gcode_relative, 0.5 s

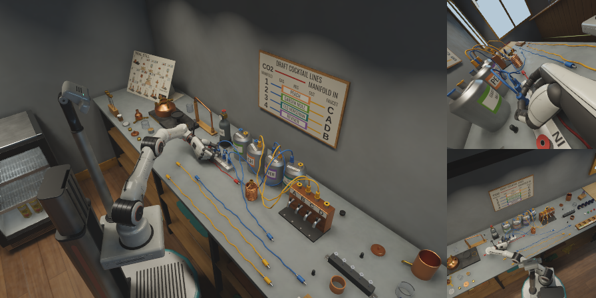R 588 461 862, 90 -18 -39, -21 -98 -2, 2, tips 22 51 154, 26 84 157, 9 64 89, -14 61 79, -32 60 72. Base. Camera 358 -1015 2029, 13 78 -61, 98 -21 -6

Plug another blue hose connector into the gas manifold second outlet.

G91 G1 X-0.3 Y0.3 Z2.6 A0.0 B0.0 C0.0 S0.0
M100 (thumb) 2.5 15.3 -10.3
M100 (index) 3.4 -13.9 -11.1
